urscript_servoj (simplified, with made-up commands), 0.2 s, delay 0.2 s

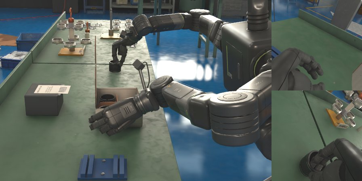R joints 116 88 -107 114 -129 77 -104, 463 -506 44, 5 -4 -100, 71 -70 6, 4, tips 15 36 125, 24 55 126, 6 55 126, -10 40 66, -21 39 60. L joints 100 50 -103 126 21 -74 157, 561 142 66, 57 -54 -62, -69 -73 0, 13, tips 15 -33 124, 24 -61 125, 6 -61 126, -9 -41 66, -21 -39 59. Torso joints 182. Base. Camera 552 1104 548, -10 -92 -37, -100 9 3
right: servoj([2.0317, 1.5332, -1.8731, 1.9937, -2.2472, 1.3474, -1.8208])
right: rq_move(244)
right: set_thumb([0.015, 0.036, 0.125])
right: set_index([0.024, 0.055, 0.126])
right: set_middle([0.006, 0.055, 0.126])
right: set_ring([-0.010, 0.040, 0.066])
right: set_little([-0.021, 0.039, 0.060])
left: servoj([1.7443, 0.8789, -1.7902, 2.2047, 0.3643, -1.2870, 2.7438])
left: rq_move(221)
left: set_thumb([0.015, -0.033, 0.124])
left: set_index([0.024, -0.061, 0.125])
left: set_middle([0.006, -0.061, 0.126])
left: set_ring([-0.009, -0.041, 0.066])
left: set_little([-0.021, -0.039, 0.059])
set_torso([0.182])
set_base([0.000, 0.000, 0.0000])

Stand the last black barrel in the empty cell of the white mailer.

right: servoj([2.0628, 1.5314, -1.8235, 2.0125, -2.1796, 1.4039, -1.8425])
right: rq_move(254)
right: set_thumb([0.017, 0.055, 0.118])
right: set_index([0.022, 0.047, 0.122])
right: set_middle([0.005, 0.048, 0.121])
right: set_ring([-0.010, 0.040, 0.063])
right: set_little([-0.021, 0.039, 0.057])
left: servoj([1.7445, 0.8799, -1.7902, 2.2060, 0.3641, -1.2870, 2.7439])
left: set_ring([-0.010, -0.041, 0.065])
set_base([0.000, 0.000, 0.0002])
